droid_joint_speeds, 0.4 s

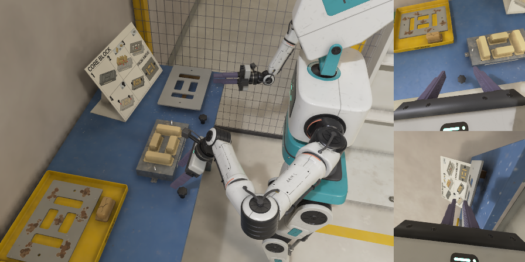R joints 59 79 -125 98 -91 -66 -103, 470 -407 897, 97 24 0, 0 0 -100, 22. L joints 97 62 -105 128 -123 70 73, 486 245 962, 52 0 -86, -1 -100 0, 87. Torso joints 393. Base. Camera 267 928 1942, 15 -67 -73, -98 -22 0

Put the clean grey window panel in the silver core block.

[-0.19, -0.36, 0.03, -0.38, 0.12, -0.16, 0.07, 0.83, 0.00, 0.00, 0.00, 0.00, 0.00, 0.00, 0.00, 0.32, 0.000, 0.000, 0.000, 0.000]
